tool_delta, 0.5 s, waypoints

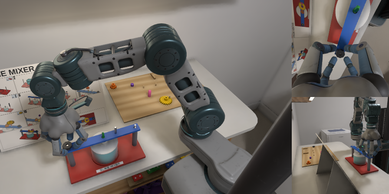R -219 597 423, 0 100 0, -5 0 -100, 38, tips 0 -29 158, 28 0 157, 0 29 157, -28 0 157. Base. Camera 736, 4 66 75, 100 -6 0

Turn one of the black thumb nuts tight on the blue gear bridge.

R500500500500500383497t500503500i496500500m500497500r502500500 B500500500
